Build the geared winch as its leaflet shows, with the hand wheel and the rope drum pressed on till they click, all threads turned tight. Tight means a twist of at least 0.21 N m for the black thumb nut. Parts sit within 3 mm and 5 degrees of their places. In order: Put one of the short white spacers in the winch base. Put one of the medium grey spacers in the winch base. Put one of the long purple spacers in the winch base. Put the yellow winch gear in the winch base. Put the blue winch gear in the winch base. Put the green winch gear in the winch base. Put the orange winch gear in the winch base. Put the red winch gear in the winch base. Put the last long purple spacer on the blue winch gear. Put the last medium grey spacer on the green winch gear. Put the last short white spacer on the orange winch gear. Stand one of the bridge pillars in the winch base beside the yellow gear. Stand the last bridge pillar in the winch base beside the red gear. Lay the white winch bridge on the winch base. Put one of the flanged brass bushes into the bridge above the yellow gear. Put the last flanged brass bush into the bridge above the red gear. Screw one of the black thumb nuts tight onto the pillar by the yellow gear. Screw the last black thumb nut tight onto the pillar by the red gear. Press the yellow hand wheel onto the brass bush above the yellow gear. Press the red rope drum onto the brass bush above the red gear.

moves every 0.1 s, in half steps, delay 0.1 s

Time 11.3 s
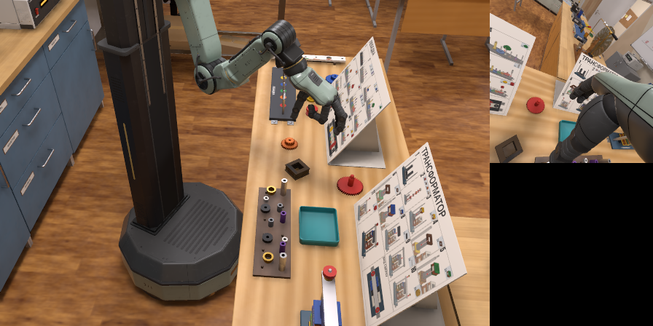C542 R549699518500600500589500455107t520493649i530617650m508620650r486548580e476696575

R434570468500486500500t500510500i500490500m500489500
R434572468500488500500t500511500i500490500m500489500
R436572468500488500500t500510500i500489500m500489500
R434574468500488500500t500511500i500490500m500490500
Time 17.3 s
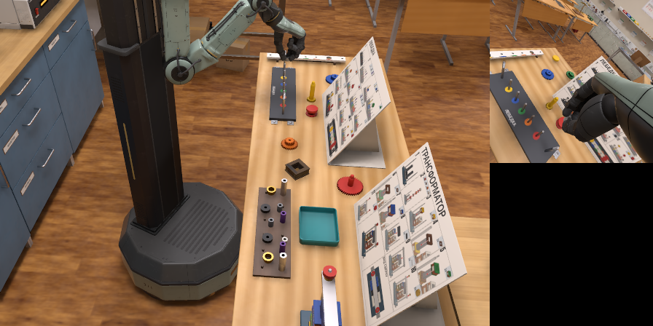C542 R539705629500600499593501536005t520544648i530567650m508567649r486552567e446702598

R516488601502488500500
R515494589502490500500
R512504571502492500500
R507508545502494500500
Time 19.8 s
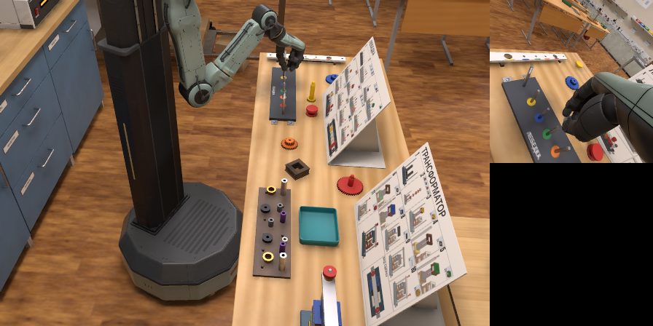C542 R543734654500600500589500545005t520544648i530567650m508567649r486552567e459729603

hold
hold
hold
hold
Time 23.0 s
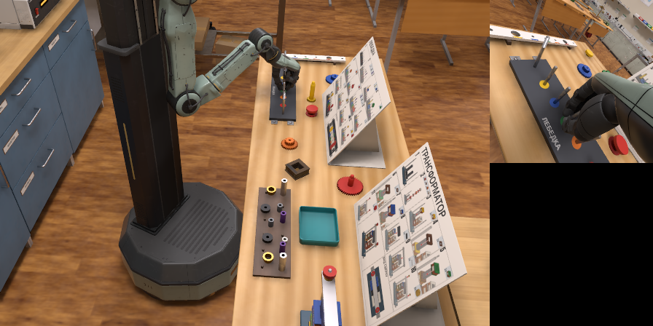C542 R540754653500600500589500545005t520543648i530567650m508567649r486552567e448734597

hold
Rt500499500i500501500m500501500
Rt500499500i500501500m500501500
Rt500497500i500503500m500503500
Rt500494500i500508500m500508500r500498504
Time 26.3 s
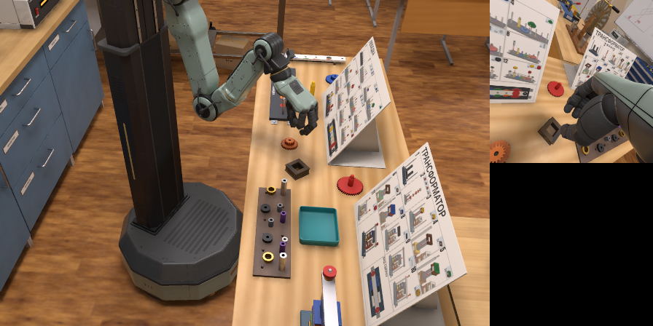C542 R542720538500600501570501429023t520535649i531577650m508577649r486549579e474730584

R471488397498532500500
R467488398498534500500
R465488398498534502500
R463492399498534502500
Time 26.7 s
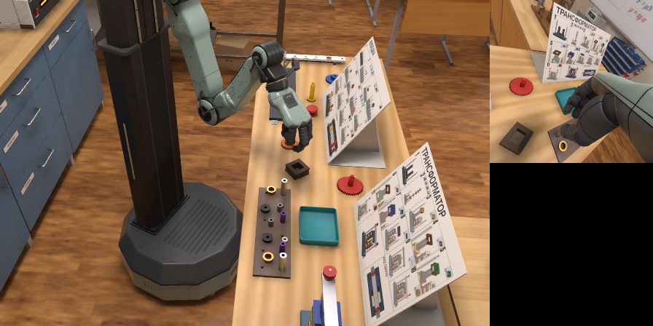C542 R535717516501600501550501414023t520535649i531577650m508577649r486549579e478727574

R463500399496534501500
R462514401496532501500
R462528407498532500500
R466548416498532500500
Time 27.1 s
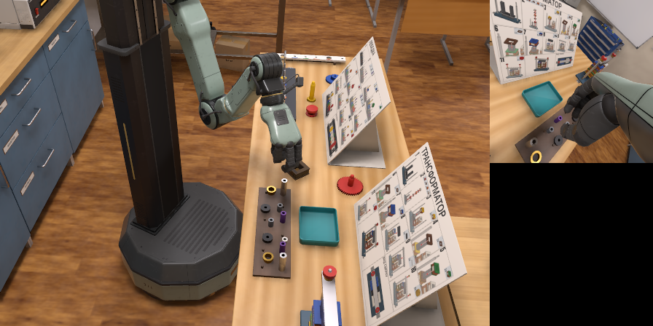C542 R528718496500600501531501405023t520535649i531577650m508577649r486549579e479725567

R470568428498528500500
R477586447498524500500
R484592466496520501500
R491586483496512501500
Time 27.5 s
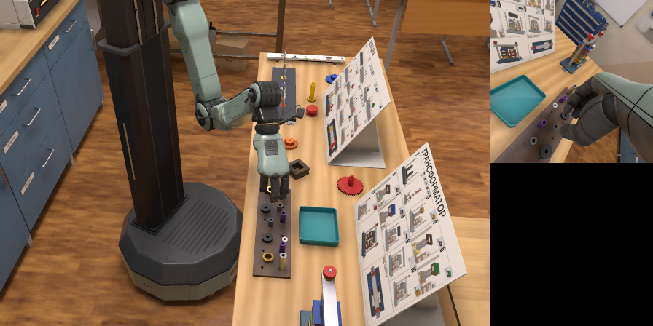C542 R522732481501600502510502400023t520535649i531577650m508577649r486549579e475725566

R497570492498508500500
R500542498
R500514500
R498502500498500500500
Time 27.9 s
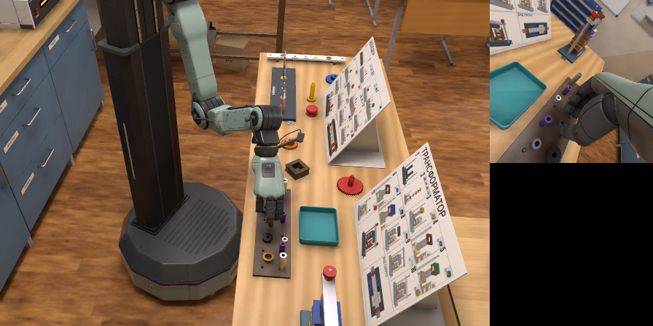C542 R521746478500600501503501400023t520535649i531577650m508577649r486549579e472728571

hold
R500502500
R502512500
R502522500
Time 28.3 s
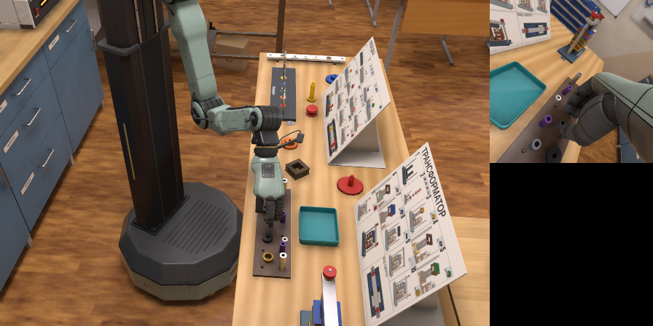C542 R521747478500600500503500400023t520535649i531577650m508577649r486549579e472728571

R500530498
R500530498t500502500i500499500m500499500
R500526500t500505500i500495500m500496500
R500520500
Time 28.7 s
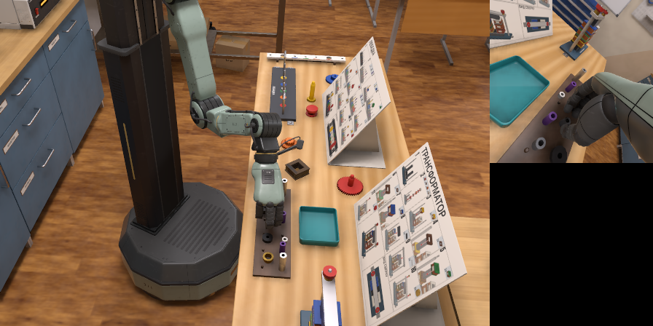C542 R521753478500600500503500400021t520536649i531576650m508577649r486549579e470729573

R500512500t500504500i500495500m500496500
Rt500504500i500495500m500496500
Rt500504500i500495500m500496500
Rt500504500i500495500m500496500
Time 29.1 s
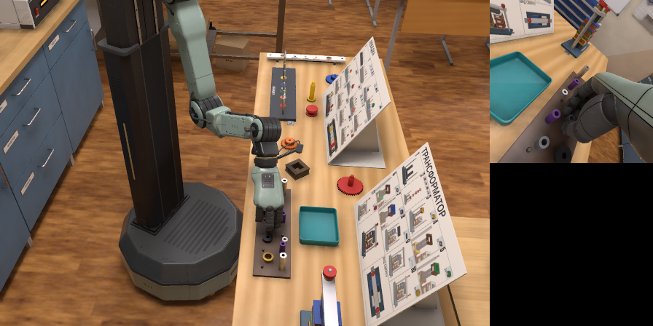C542 R521755478500600500503500400010t520542649i531569650m508572650r486549579e470729574

Rt500499500i500495500m500501500
Rt500503499i500499499m500499499
Rt500508497i499498498m500497498r500500498
Rt501510497i499497498m500496498r500500496
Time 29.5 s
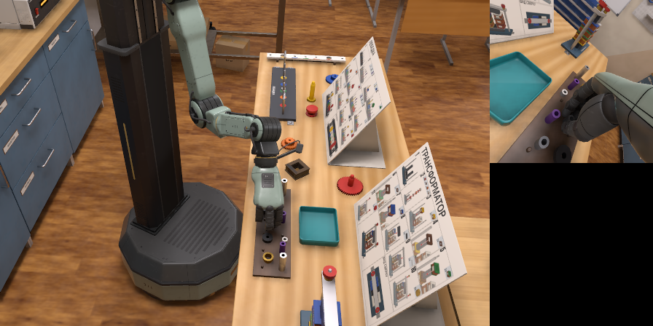C542 R521755478500600500503500400008t520541649i531566650m508571650r486549579e470729574

R500494500t501508498m500496499
R500466500i499496499r500500497
R501434504r500500497
R503416516500492500500t501508498m500495498r500500497
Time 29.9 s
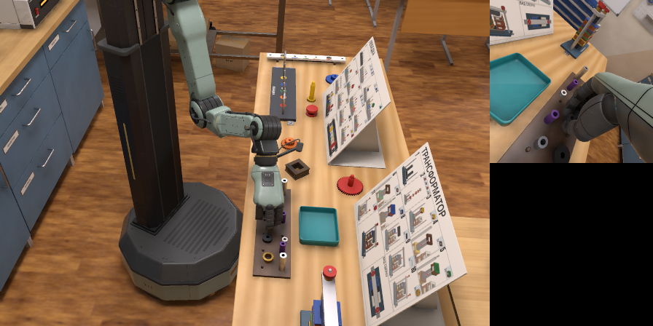C542 R521750478500600500503500400006t520544648i531566650m508571650r487549575e471728572

R505418534500484502500r500501497
R510442559500476502500t501510497i499495499m499494498r500501497
R513466581502468500500t501511496i499495498m499494497r500501497
R515482593502464500500r500501497
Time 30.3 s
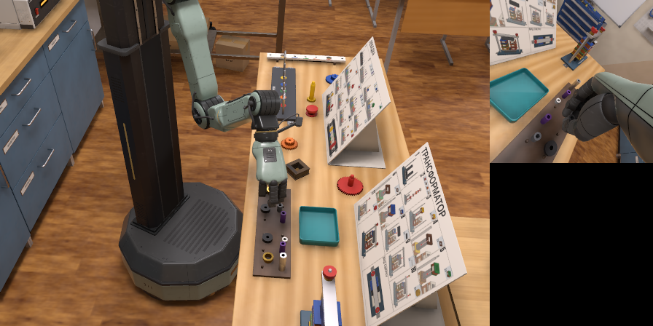C542 R523735487500600499517499401005t520544648i531566650m508570650r486550571e471729574

R517488594502464500500t501511497i499494498m500493497
R521492594502464500500i499495499r500501498
R521494594502462500500
R522496596502462500500
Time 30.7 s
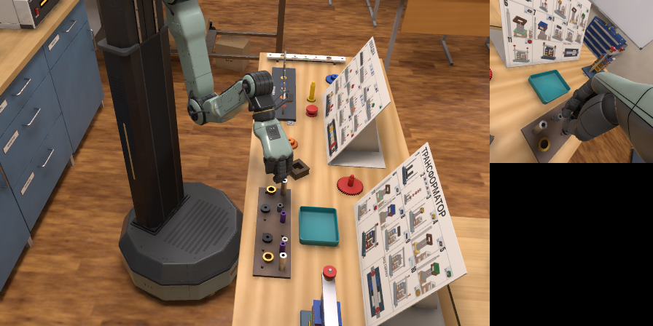C542 R527732508500600499543499410004t520545648i531565650m508570650r486551568e466732584

R524498595502464500500
R524498595502464500500
R523498593502464502500
R523498593504464499500
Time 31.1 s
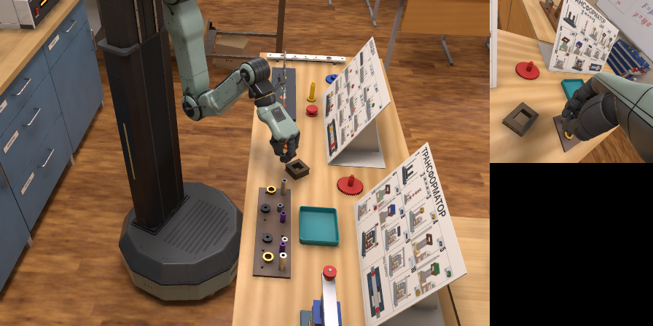C542 R531732526500600499563499423004t520545648i531565650m508570650r486551567e462733591

R524498595504464499500
R524498595502462500500
R524496595502462500500
R522498596502464500500
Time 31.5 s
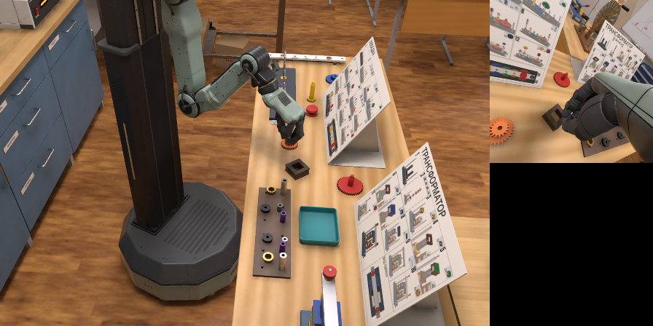C542 R536731547500600499582500443004t520545648i531565650m508570650r486551567e458733596

R522498596502464500500
R520496596504464499500
R518496596504464499500
R516498597502462500500
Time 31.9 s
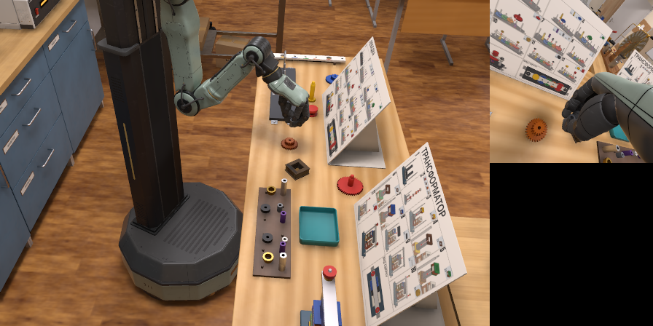C542 R541730571500600499595500470004t520545648i531565650m508570650r486551567e455734599

R514498597502462500500t500511496i499496498m500492497r500501500
R510498598504464499500
R508496598504464499500
R504496599502464500500
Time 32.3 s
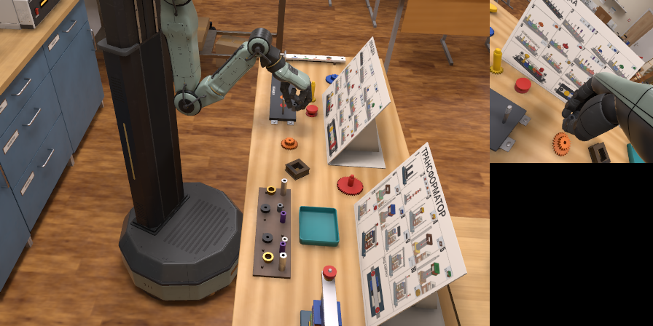C542 R543730592500600499600500497004t520545648i531564649m508570650r486552567e454734599

R500498597502462500500
R496498598502462500500
R494498598504464501500
R492500599504464501500
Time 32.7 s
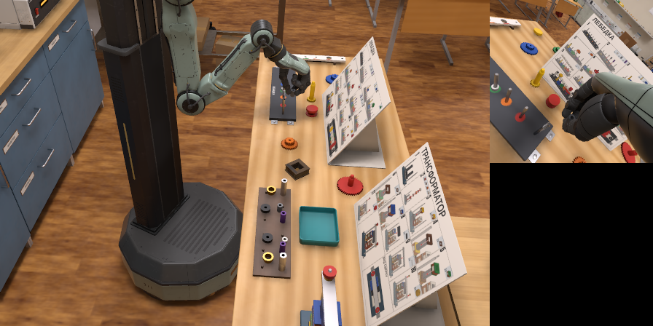C542 R543729613500600499597500525004t520545648i531564649m508570650r486552567e456734600

R490502597502464500500
R487506595502464500500
R486514589504466499500
R489526567504472499500
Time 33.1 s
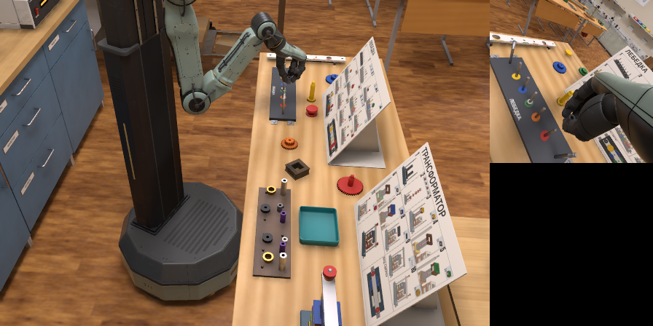C542 R541730632500600499588501547004t520545648i531564649m508570650r486552567e458734601

R492536540502482502500
R497524517502490502500
R499508504
hold
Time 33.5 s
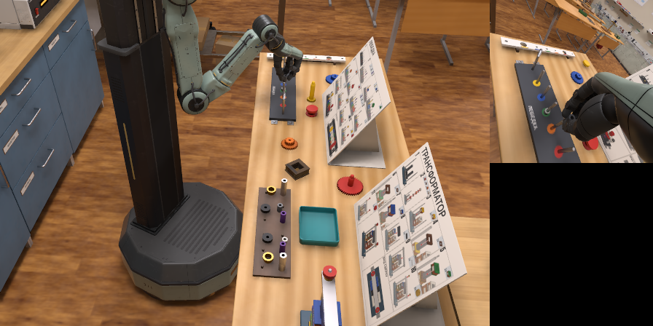C542 R539735642499600499580501560004t520545648i531564649m508570650r486552567e456734601

hold
Ri499497499m499491496
R498504502499500496500
R494508503499500494500
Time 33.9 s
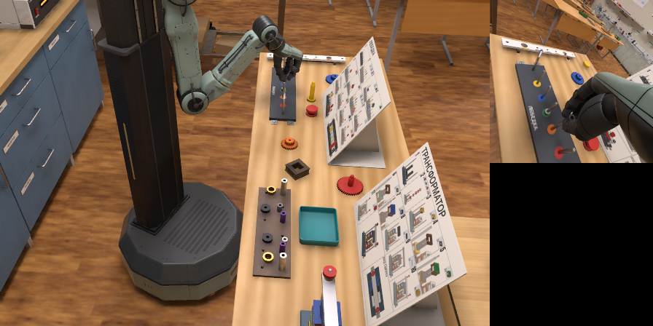C542 R539735642500600500580500560004t520545648i531565649m508570650r486552567e455734600

R494510501499500494500
R498510500
R500510502
R502510502
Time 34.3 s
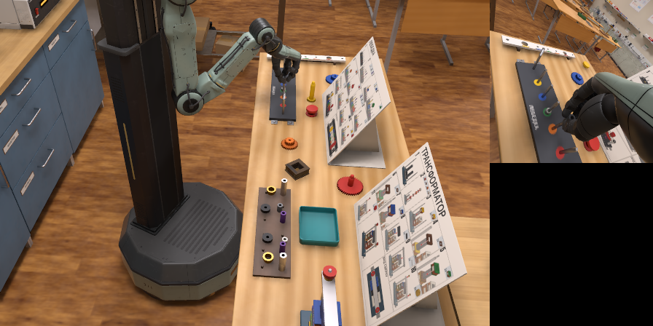C542 R539738642503600499580498560004t520545648i531565649m507570649r486552567e451734599

R500512500
R498510498
R500506500
R500502500
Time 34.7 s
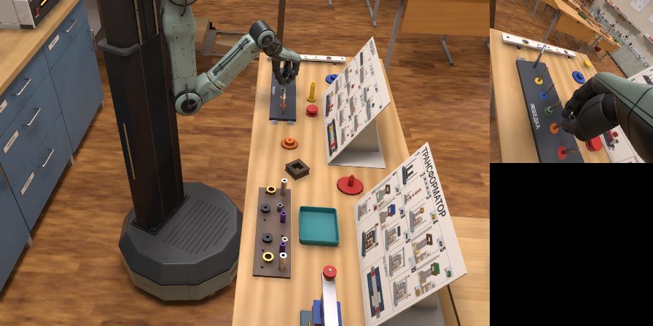C542 R539740642503600499580498560003t520545648i531565649m507570649r486552567e450734599

Rt499510497
hold
R500502500
R500520500
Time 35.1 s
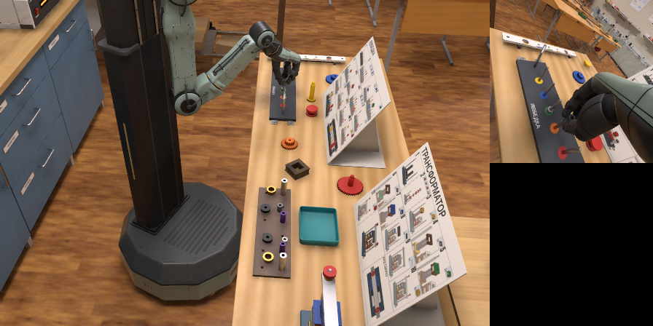C542 R539740642503600499580498560004t519545648i531565649m507570649r486552567e450734599

R500540500
R500548500
R500546500
R498538500
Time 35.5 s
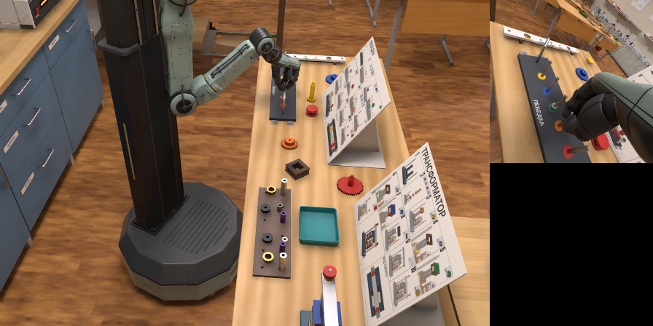C542 R539749642503600499580498560004t519544648i531565649m507570649r486552567e444733597

R500526500t500509497i499498499m500493497
R500514500t500503499i500499500m500497499
R500506500t500499500i500501500m500501500
hold
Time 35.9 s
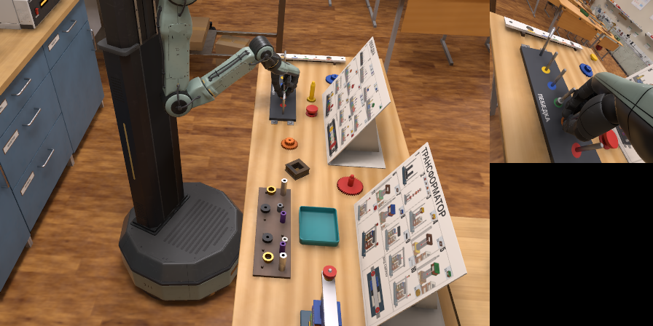C542 R539754642503600499580498560004t519544648i531565649m507570650r486552567e442733596

Ri500501500m500501500
Rt500499500i500501500m500501500
Rt500497500i500503500m500502500
Rt500493500i500510500m500507500r500499503
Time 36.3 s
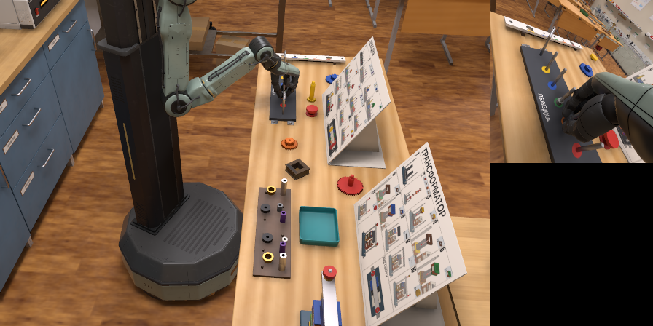C542 R539754642503600499580498560008t519542648i531566649m507572650r486552567e442733596

Ri500511500m501507500r500499506
Ri500507500m501504500r500499506
R500496500m501499500r500499506
R500468500r500498505
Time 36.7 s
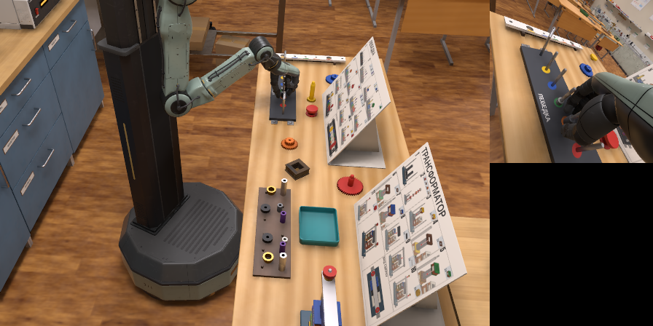C542 R539754642503600499580498560023t519536648i531577649m508579650r486551573e442733596

R500432498r500498505
R503410491500502502500
R507402481500504502500
R510414452500506502500
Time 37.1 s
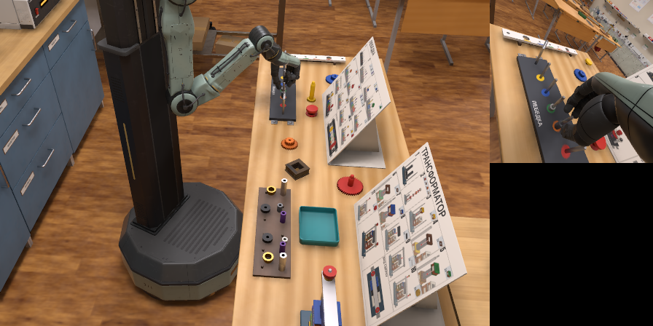C542 R539738641503600500581498559022t519536648i531577649m508577650r487548579e452734599

R510436423498508502500
R507462408498508502500
R506480402498508502500
R504494400498510502500
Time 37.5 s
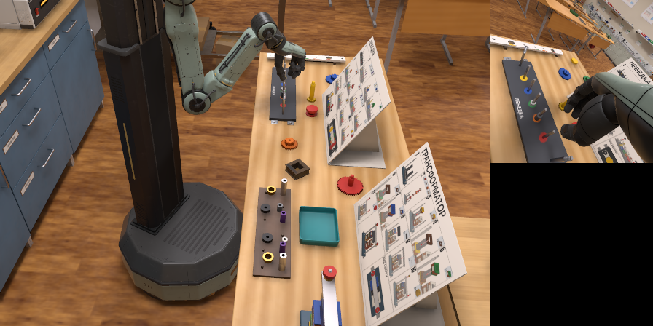C542 R541726627503600500584498555022t519536648i531577649m508577650r487548579e459733600

R502502400498510502500
R500508399498510502500
R497510397498510500500
R495510395498510500500
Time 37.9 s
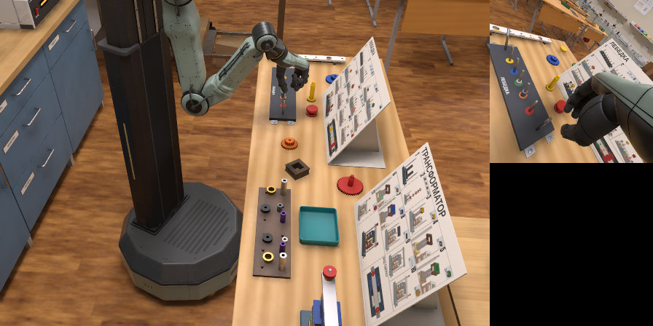C542 R541726605502600500587498549022t519536648i531577649m508577650r487548579e460733598

R495512393498510502500
R494514391498510502500
R494514390498510502500
R492512390498510500500
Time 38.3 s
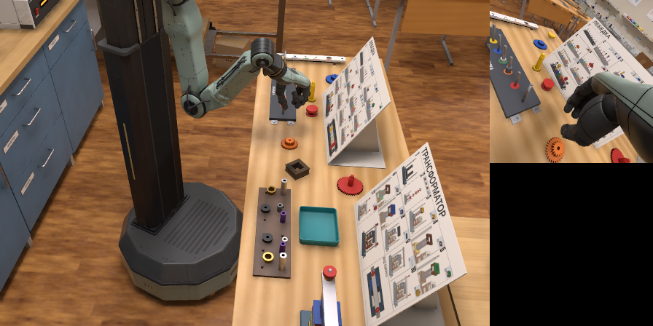C542 R540729579502600500591498541022t519536648i531577649m508577650r487548579e463733592

R490512390498510500500
R490512392496510503500
R490514392496510503500
R488512390498510502500
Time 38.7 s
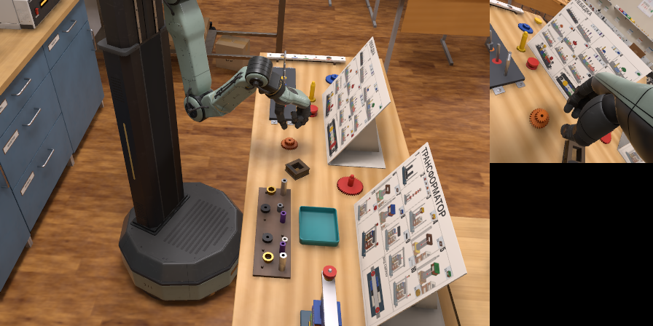C542 R538731555501600500594499535022t519536648i531577649m508577650r487548579e466732584

R488512390498510502500
R488512390498510500500
R487512393498510500500
R487512393498512500500
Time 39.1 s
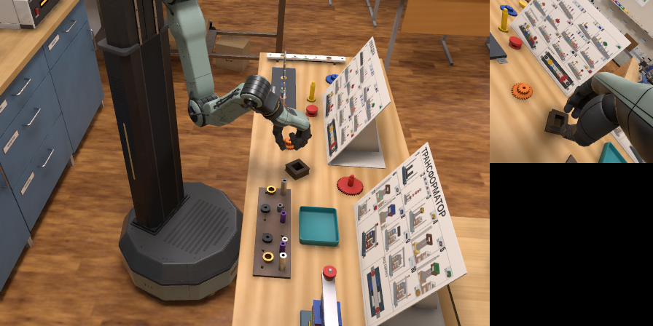C542 R536734534501600500596499529022t519536648i531577649m508577650r487548579e469729576

R486512391498512500500
R486512391498510502500
R487512393498510502500
R487516393498510500500
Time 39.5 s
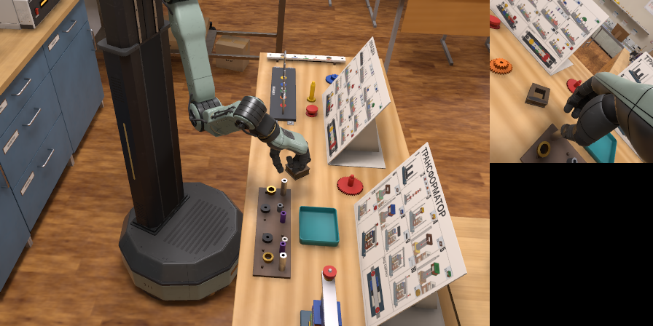C542 R533737507500600501598500520022t519536648i531577649m508577650r487548579e471724560

R487518395498510500500
R489520407498510500500
R490524427498508500500
R492522451498506500500
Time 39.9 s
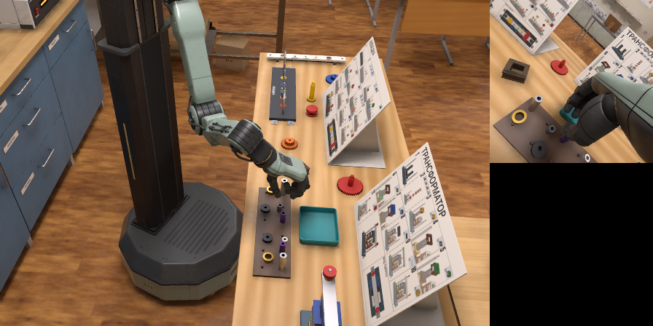C542 R530741486500600501599500513022t519536648i531577649m508577650r487548579e472718548

R496512478
R499504496
hold
hold
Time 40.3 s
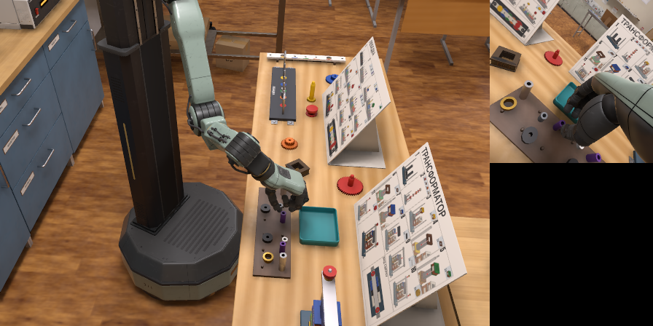C542 R530743481500600501599500511022t519536648i531577649m508577650r487548579e472717547

R500512498
R500524498
R498530500
R498532500t501501500m500498500
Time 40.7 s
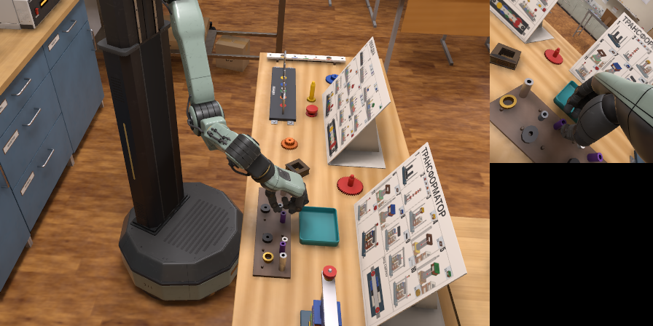C542 R530746481500600500599500511022t519536648i531577649m508577650r487548579e472718548

R500528500t501504500i500497500m500495500
R500520500m500495500
R500510500t500504500i500497500m500495500
Rt500504500i500497500m500495500
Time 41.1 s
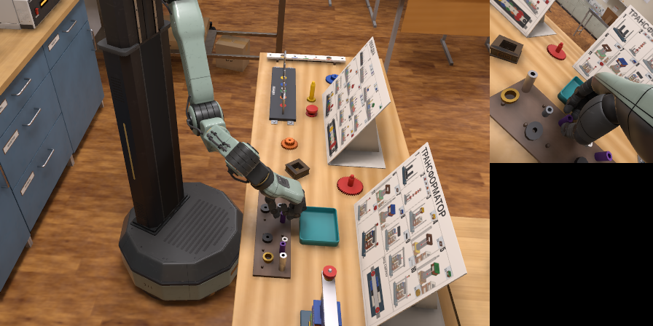C542 R529752481500600500599500511015t520539648i531574649m508572650r487548579e471719550

Ri500497501m500495500
Rt500504500i500497500m500495500
Rt500501500i500495500m500494500
Rt500499500i500494500m500500499
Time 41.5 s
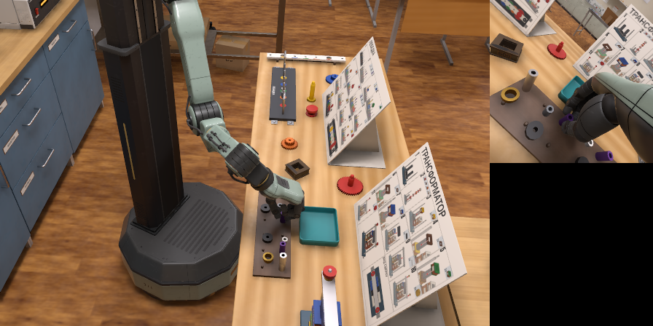C542 R529752481500600500599500511008t520542649i531571650m508567650r487548579e471719550

Rt500503499i499499500m500498499
Rt500510497i499499499m499497498r500500498
Rt501512497m499495498r500500496
R500492500t500510497i499497498e500492502
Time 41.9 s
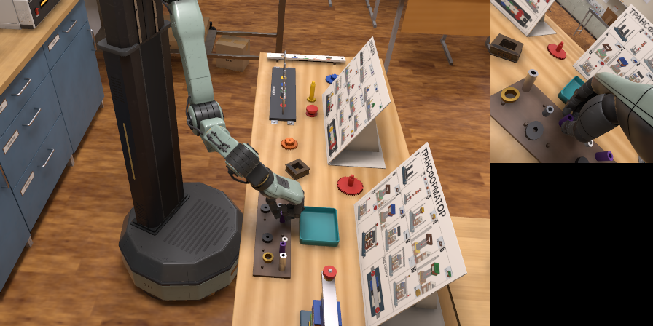C542 R529752481500600500599500511006t520543648i531570650m508566650r487548578e471719550

R500476500t500508498i499495498r500500496e500476502
R500460500r500500497e500462500
R500450500r500500497e500458498
R500450500r500501497e502458498
